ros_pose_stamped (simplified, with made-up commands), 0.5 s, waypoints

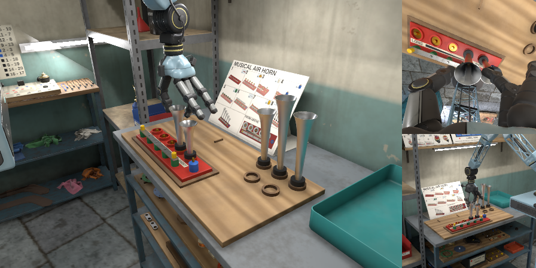R 627 217 199, 0 0 -100, 30 -95 0, 59, tips 0 -43 176, 30 124 158, 0 40 178, -30 124 158. Base. Camera 210 -593 523, 48 77 -42, 84 -54 -4
pose: {position: {x: 0.6268, y: 0.2166, z: 0.1987}, orientation: {x: 0.988, y: 0.153, z: -0.002, w: 0.002}}
gripper: {position: 0.0593}
thumb: {thumb_x: 0.0000, thumb_y: -0.0427, thumb_z: 0.1758}
index: {index_x: 0.0303, index_y: 0.1236, index_z: 0.1576}
middle: {middle_x: 0.0000, middle_y: 0.0400, middle_z: 0.1781}
ring: {ring_x: -0.0303, ring_y: 0.1236, ring_z: 0.1581}
base: {forward: 0.0000, left: 0.0000, turn_left: 0.000}

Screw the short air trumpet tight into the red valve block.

pose: {position: {x: 0.6282, y: 0.2186, z: 0.1990}, orientation: {x: 0.781, y: 0.625, z: -0.005, w: -0.001}}
gripper: {position: 0.0587}
thumb: {thumb_x: 0.0000, thumb_y: -0.0423, thumb_z: 0.1758}
index: {index_x: 0.0303, index_y: 0.1247, index_z: 0.1568}
middle: {middle_x: 0.0000, middle_y: 0.0406, middle_z: 0.1781}
ring: {ring_x: -0.0303, ring_y: 0.1253, ring_z: 0.1569}
